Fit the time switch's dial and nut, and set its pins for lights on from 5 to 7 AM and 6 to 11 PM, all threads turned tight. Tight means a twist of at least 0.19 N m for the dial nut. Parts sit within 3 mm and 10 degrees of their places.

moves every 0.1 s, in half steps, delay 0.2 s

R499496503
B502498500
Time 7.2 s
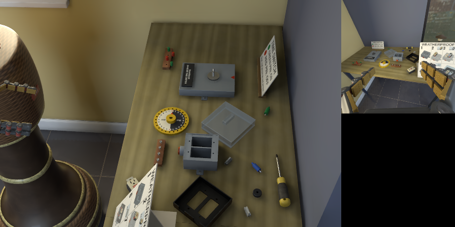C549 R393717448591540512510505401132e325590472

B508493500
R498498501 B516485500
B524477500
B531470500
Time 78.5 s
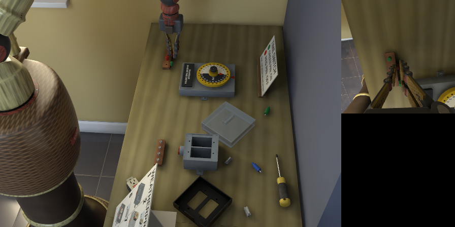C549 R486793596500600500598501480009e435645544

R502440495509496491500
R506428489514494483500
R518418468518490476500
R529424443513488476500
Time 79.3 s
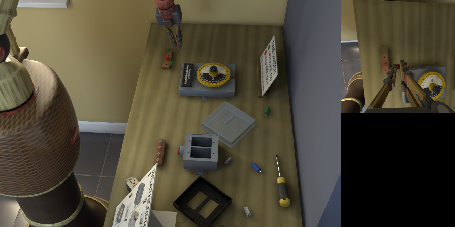C549 R492773586516598513598485488009e430623531

R556498397485488511500
R550502402482488519500
R540508420482488524500
R528518441484490523500
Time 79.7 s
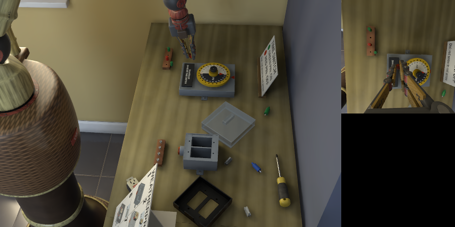C549 R505772566515598510599485498009e438623520

R513526470489496514500
R502528490
R496516500500500500500
R496502500
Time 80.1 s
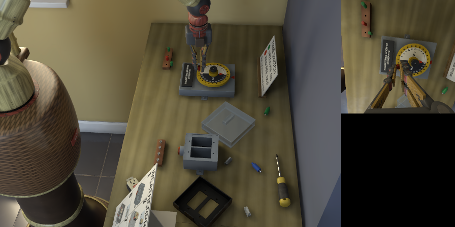C549 R512776554499600501600501506009e447631517

hold
hold
hold
hold
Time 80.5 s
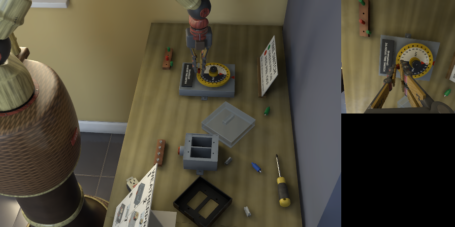C549 R512779554499600500600501506009e448632517

hold
hold
hold
R498496496
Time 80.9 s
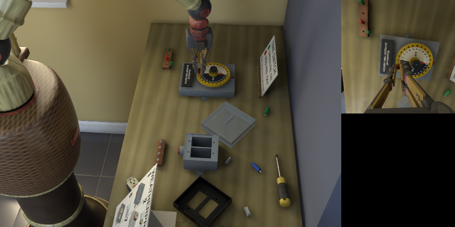C549 R512779554499600500600501506009e448633517

R498498496
R498502496
R497506497
R497512499
R497514499
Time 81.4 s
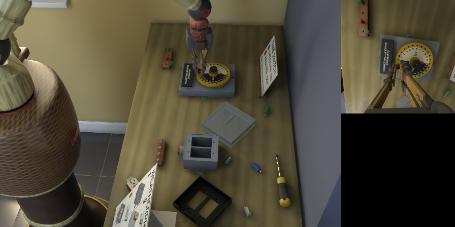C549 R512779553499600501600501506009e448633517

hold
R497502497
hold
hold
